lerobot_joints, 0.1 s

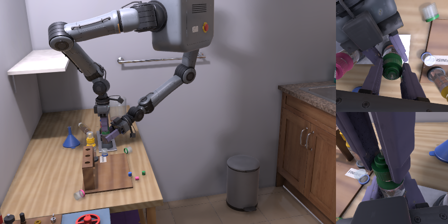R joints 12 2 -67 62 -11 4 7, 322 237 62, 26 89 -37, 96 -28 0, 41. L joints 81 42 -131 113 -47 -23 -169, 321 234 116, 0 0 -100, -59 80 0, 34. Torso joints 656. Base. Camera -843 1400 717, 53 -79 -31, -84 -55 -3
{"right_j1.pos": 11.9, "right_j2.pos": 1.5, "right_j3.pos": -66.7, "right_j4.pos": 61.8, "right_j5.pos": -11.2, "right_j6.pos": 4.4, "right_j7.pos": 7.2, "right_grip.pos": 44, "left_j1.pos": 81.0, "left_j2.pos": 41.9, "left_j3.pos": -131.3, "left_j4.pos": 112.8, "left_j5.pos": -46.9, "left_j6.pos": -22.7, "left_j7.pos": -169.3, "left_grip.pos": 36, "t1.pos": 656.2, "forward.pos": 0.0, "left.pos": 0.0, "turn_left.pos": 0.0}

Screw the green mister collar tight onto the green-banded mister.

{"right_j1.pos": 12.6, "right_j2.pos": 1.6, "right_j3.pos": -66.9, "right_j4.pos": 61.4, "right_j5.pos": -12.3, "right_j6.pos": 4.7, "right_j7.pos": 7.4, "right_grip.pos": 64, "left_j1.pos": 81.2, "left_j2.pos": 41.8, "left_j3.pos": -131.5, "left_j4.pos": 112.8, "left_j5.pos": -46.8, "left_j6.pos": -22.6, "left_j7.pos": -170.6, "left_grip.pos": 50, "t1.pos": 656.2, "forward.pos": 0.0, "left.pos": 0.0, "turn_left.pos": 0.0}
